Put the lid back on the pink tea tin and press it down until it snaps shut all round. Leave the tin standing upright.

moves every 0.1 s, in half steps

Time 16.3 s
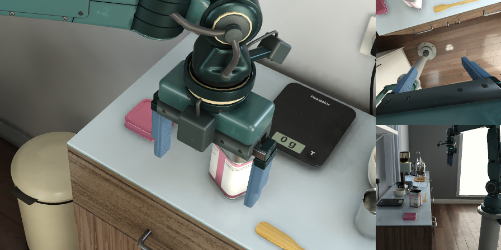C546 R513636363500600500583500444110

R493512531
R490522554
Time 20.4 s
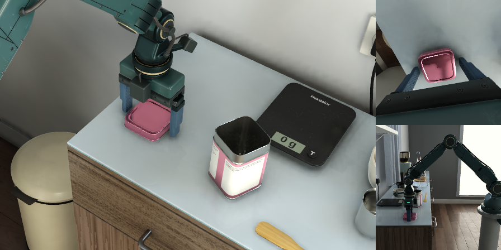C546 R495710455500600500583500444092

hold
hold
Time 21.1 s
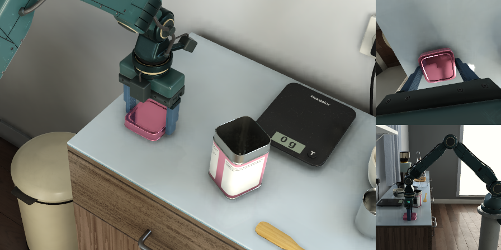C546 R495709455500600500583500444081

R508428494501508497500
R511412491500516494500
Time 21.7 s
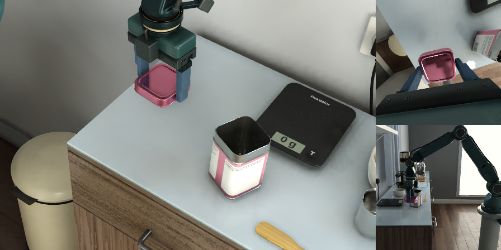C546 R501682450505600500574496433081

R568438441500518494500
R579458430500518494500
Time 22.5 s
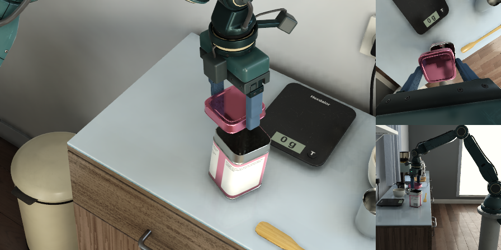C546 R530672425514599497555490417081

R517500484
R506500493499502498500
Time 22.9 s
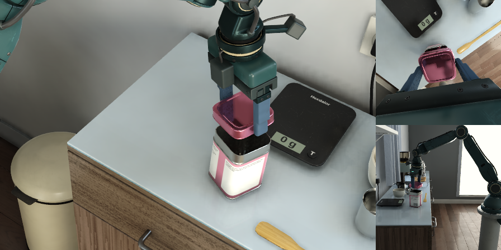C546 R532672423515599496552489415081

hold
R498514501
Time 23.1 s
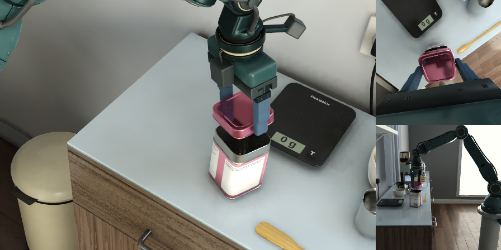C546 R532672423515599496552489415081

R498526501500502500500
R500532500
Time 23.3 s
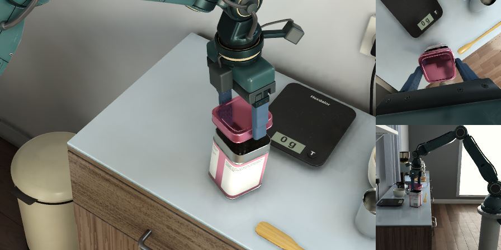C546 R532675423515599496551489415081

R500530500
R502524499
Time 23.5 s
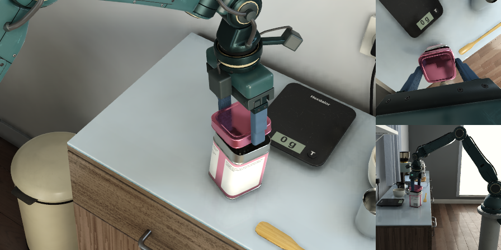C546 R532678423515599496551489415081

R504520498
R508516499
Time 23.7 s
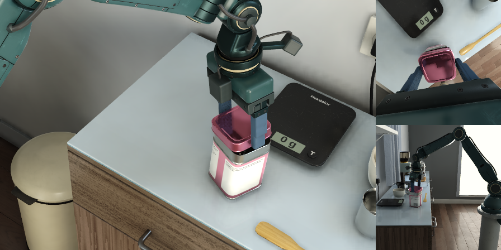C546 R532680423515599496551489415081

R512516497
R510514498502500504500
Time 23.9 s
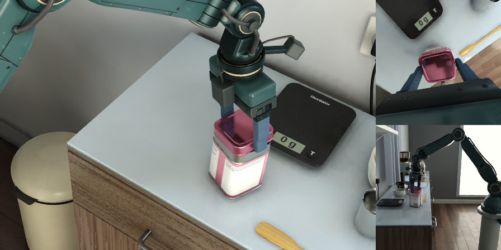C546 R534682423514599496551490415081

R504512498503500507500
R500512500504500514500
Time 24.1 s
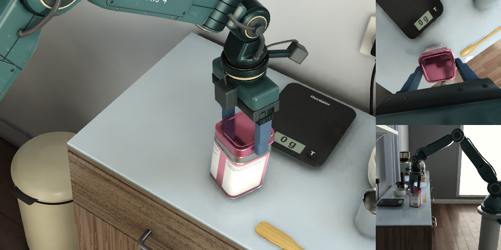C546 R534683423511599497552492415081

R498512501503500518500
R498512501505500517500
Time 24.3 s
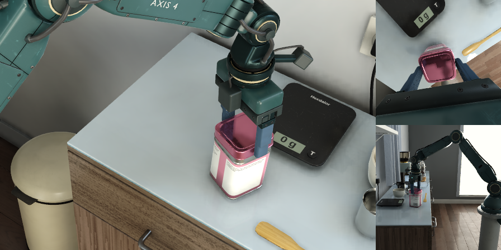C546 R534684423505600499552496415081

R498514501504500514500
R500516500501500508500
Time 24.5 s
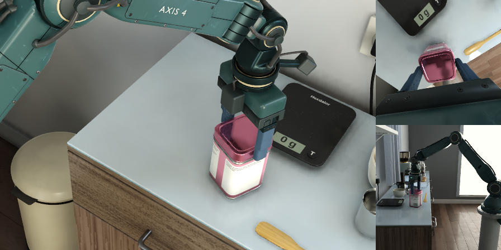C546 R534685423500600500552500415081

R500518500
R500524500
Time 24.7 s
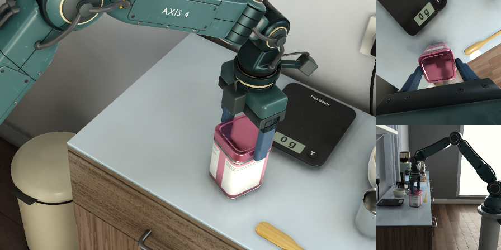C546 R534685423500600500552500415081

R500528500
R500528500
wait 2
R500516500
R500504500500500500529
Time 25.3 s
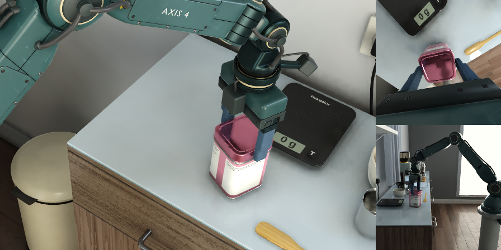C546 R534686423500600500552500415081

R500502500
hold
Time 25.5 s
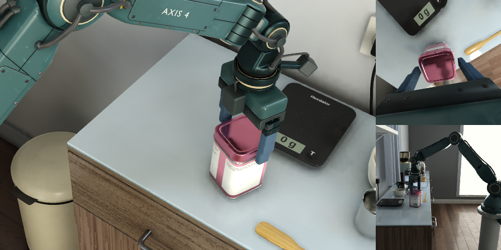C546 R534686423500600500552500415104

hold
R500496500
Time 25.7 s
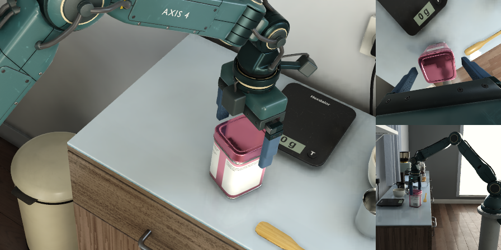C546 R534686423500600500552500415110

R500478500
R499456498
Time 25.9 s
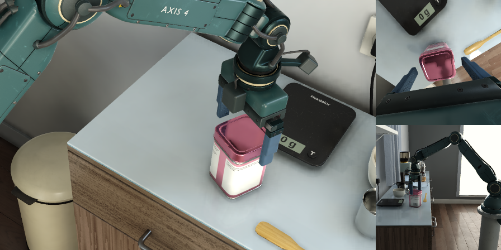C546 R534682423500600500552500415110

R491436493
R479424487
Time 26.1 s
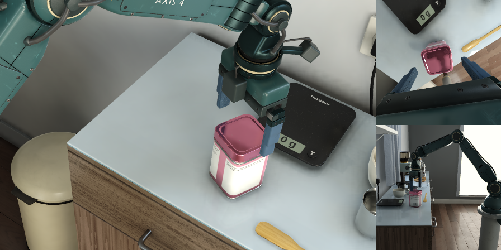C546 R532676422500600500552500415110

R471426482
R465438480
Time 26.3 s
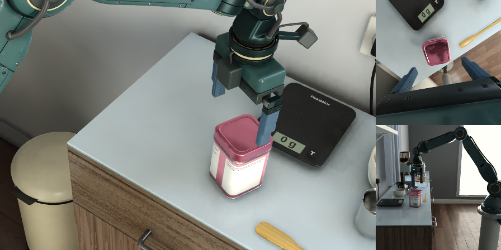C546 R529669420500600500552500415110

R468454481
R477470486
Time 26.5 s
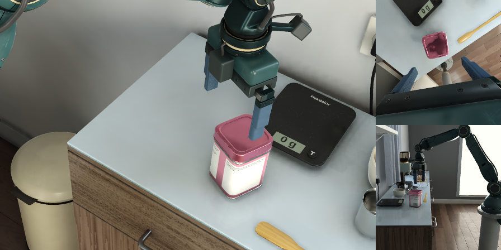C546 R526664418500600500552500415110

R488486492
hold
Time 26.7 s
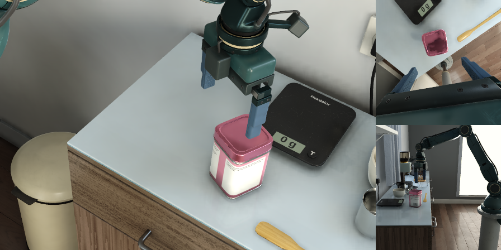C546 R525664418500600500552500415110

hold
hold
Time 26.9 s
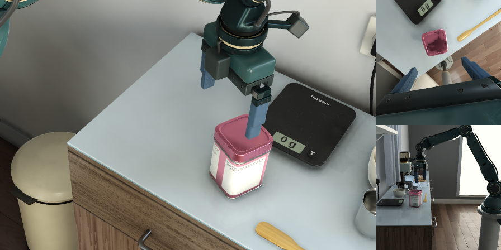C546 R525664418500600500552500415110

hold
hold
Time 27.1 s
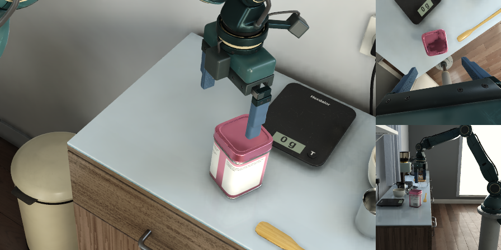C546 R525664418500600500552500415110

hold
hold
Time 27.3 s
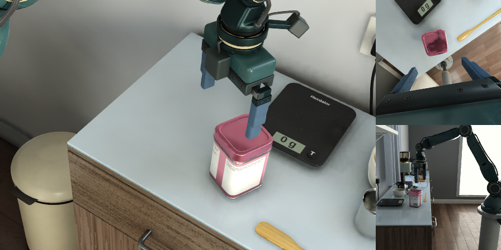C546 R525664418500600500552500415110

hold
hold
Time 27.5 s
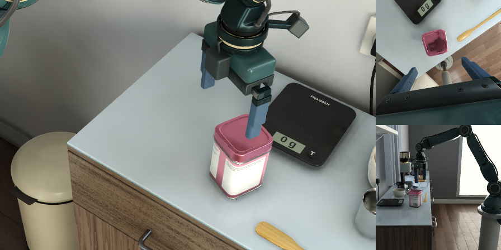C546 R525664418500600500552500415110

done
